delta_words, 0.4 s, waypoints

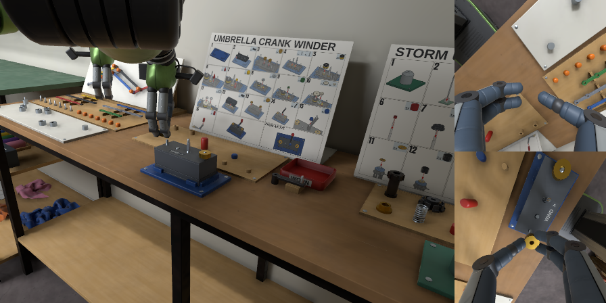R -127 206 635, 0 100 0, -9 -1 -100, 12, tips 0 -15 145, 12 15 146, -12 14 146. L -318 192 834, 0 100 -1, -20 1 98, 22, tips 0 20 130, 12 -19 131, -12 -19 130. Base. Camera 302, 2 37 93, 100 -5 0

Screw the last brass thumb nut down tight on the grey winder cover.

R right 7 down 11 away 1 tipaway 0 close 12t500514494i500488495m500488495 L right 0 open 1t500500500i500500501m500500501 B500500500
